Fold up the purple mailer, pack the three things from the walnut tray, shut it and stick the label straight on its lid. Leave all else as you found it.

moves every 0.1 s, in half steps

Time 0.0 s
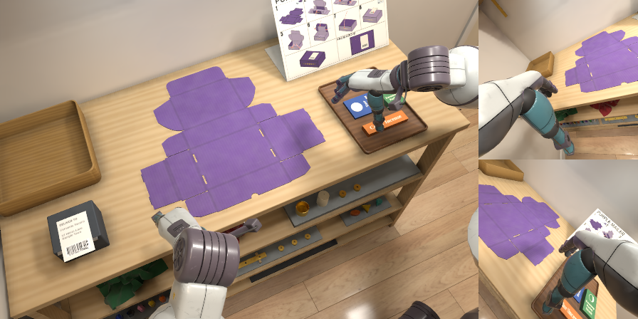C557 R571715424500600500433500574119t521486652i530630654m506630655e687714428 L465701325500600501567500426119t522514652i530370654m506370654e461703207

hold
R500496500 L500496500
R500488500e504482501 L500488500e500496503
R500478500e508466499 L500478500e502488504
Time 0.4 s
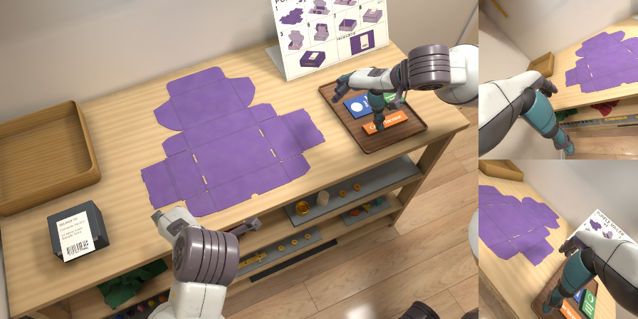C557 R571713424500600500433500574119t521486652i530630654m506630655e687712428 L465699325500600501567500426119t522514652i530370654m506370654e461703208

R501466498e510454497 L501468498e504480505
R501458498e510448497 L501458498e504472505
R500450500e507442498 L500450500e502464507
R500444500502500501500e506440499 L500444500e501458508
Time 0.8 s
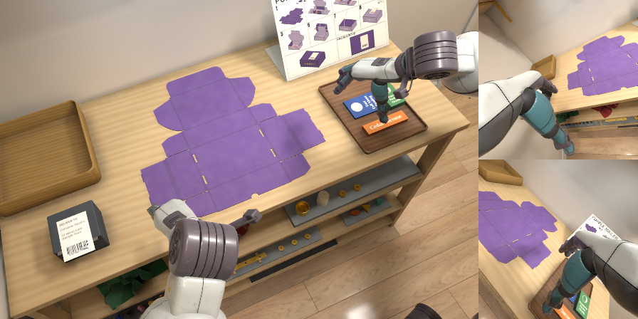C557 R571703423500600501433500574119t521486652i530630654m506630655e688702428 L465689325500600501567501426119t522514652i530370654m506370654e462697209

R500444500e503444500 L500444500e500460510
R500448500e503448500 L500448500502500501500e501462508
R499454502e501452498 L502454501e501464506
R500458500e502456497 L500460500e502464504
